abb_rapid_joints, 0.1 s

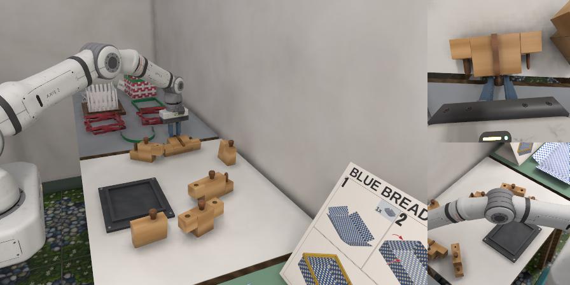R joints -33 68 49 0 62 119, 675 396 43, 0 0 -100, -100 -6 0, 20. Torso joints 525. Camera 235 -789 579, 43 81 -41, 89 -46 2
MoveAbsJ [-32.7,68.5,49.5,0.1,61.8,119.3], vmax, fine, tool0;
g_MoveTo 20.0;
Set_torso [525.3];

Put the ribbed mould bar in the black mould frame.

MoveAbsJ [-31.7,65.2,52.8,0.1,61.8,118.2], vmax, fine, tool0;
g_MoveTo 18.9;
